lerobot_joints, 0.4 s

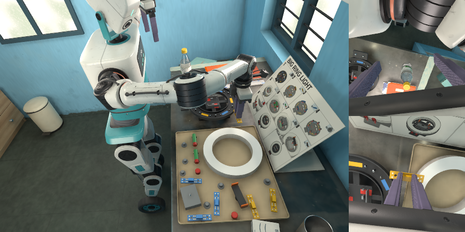R joints 106 28 -115 79 -72 76 47, 542 -173 97, 0 0 -100, -3 -100 0, 21. L joints 133 58 -69 132 -30 111 -69, 184 223 342, 0 0 -100, -35 94 0, 128. Torso joints 405. Base. Camera 294 -822 789, -4 70 -71, 99 -6 -11
{"right_j1.pos": 106.5, "right_j2.pos": 27.7, "right_j3.pos": -115.3, "right_j4.pos": 79.0, "right_j5.pos": -72.1, "right_j6.pos": 76.3, "right_j7.pos": 47.4, "right_grip.pos": 16, "left_j1.pos": 132.9, "left_j2.pos": 58.4, "left_j3.pos": -68.7, "left_j4.pos": 131.8, "left_j5.pos": -30.5, "left_j6.pos": 111.4, "left_j7.pos": -68.8, "left_grip.pos": 100, "t1.pos": 404.5, "forward.pos": 0.0, "left.pos": 0.0, "turn_left.pos": 0.0}

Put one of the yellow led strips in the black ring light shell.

{"right_j1.pos": 104.4, "right_j2.pos": 12.3, "right_j3.pos": -112.3, "right_j4.pos": 70.2, "right_j5.pos": -70.1, "right_j6.pos": 77.1, "right_j7.pos": 55.0, "right_grip.pos": 0, "left_j1.pos": 132.9, "left_j2.pos": 58.5, "left_j3.pos": -68.7, "left_j4.pos": 131.9, "left_j5.pos": -30.5, "left_j6.pos": 111.3, "left_j7.pos": -68.8, "left_grip.pos": 100, "t1.pos": 404.9, "forward.pos": -0.2, "left.pos": 0.0, "turn_left.pos": 0.0}
